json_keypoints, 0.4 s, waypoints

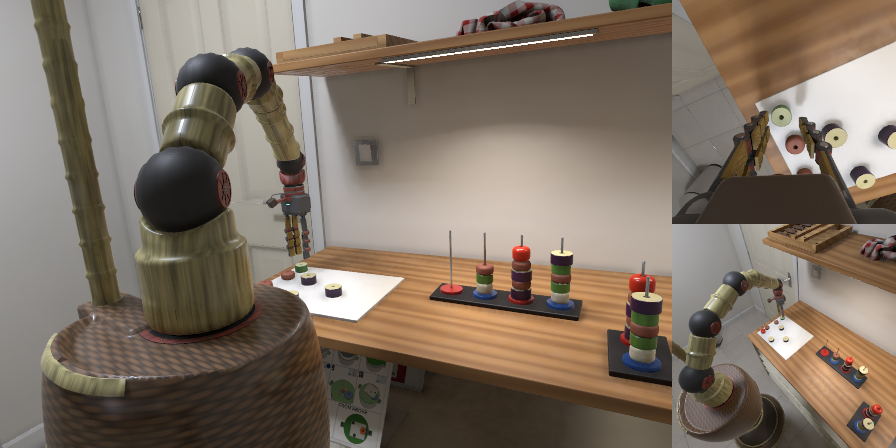R 650 421 77, 0 -1 -100, -18 -98 1, 48. Base. Camera -320 -594 482, 73 65 -23, 65 -76 -8
{"arm": {"points": [649.7, 421.9, 196.9, 656.1, 454.6, 76.6, 643.7, 387.4, 77.1]}, "base": [0.0, 0.0, 0.000]}

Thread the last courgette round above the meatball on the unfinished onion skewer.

{"arm": {"points": [648.8, 425.9, 183.3, 655.5, 459.7, 63.4, 643.1, 392.5, 63.3]}}
